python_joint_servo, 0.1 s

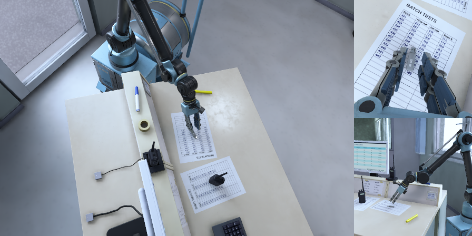R joints -74 15 133 -11 56 17, 479 655 790, 29 49 -82, 87 -50 0, 30. Camera 1008 709 1983, -40 -12 -91, -53 84 12
arm.servo_j([-1.298, 0.255, 2.316, -0.185, 0.981, 0.304])
arm.gripper.move(0.030)

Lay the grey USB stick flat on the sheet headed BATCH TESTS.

arm.servo_j([-1.307, 0.174, 2.253, -0.191, 0.981, 0.316])
